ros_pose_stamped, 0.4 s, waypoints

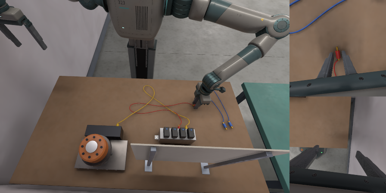R 372 -473 370, 0 0 -100, 0 -100 0, 128. L 371 438 14, 0 0 -100, 98 17 0, 29. Base. Camera 846 167 817, -52 -8 -85, -16 99 1
right_pose: {position: {x: 0.3715, y: -0.4731, z: 0.3696}, orientation: {x: -1.000, y: 0.001, z: 0.001, w: 0.001}}
right_gripper: {position: 0.1280}
left_pose: {position: {x: 0.3713, y: 0.4382, z: 0.0138}, orientation: {x: -0.643, y: -0.766, z: -0.001, w: 0.001}}
left_gripper: {position: 0.0287}
base: {forward: 0.0000, left: 0.0000, turn_left: 0.000}

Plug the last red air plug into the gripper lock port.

right_pose: {position: {x: 0.3719, y: -0.4731, z: 0.3694}, orientation: {x: -1.000, y: 0.001, z: 0.000, w: 0.001}}
left_pose: {position: {x: 0.3711, y: 0.4385, z: 0.0113}, orientation: {x: -0.643, y: -0.766, z: -0.001, w: 0.000}}
left_gripper: {position: 0.0000}
base: {forward: 0.0001, left: 0.0000, turn_left: 0.000}
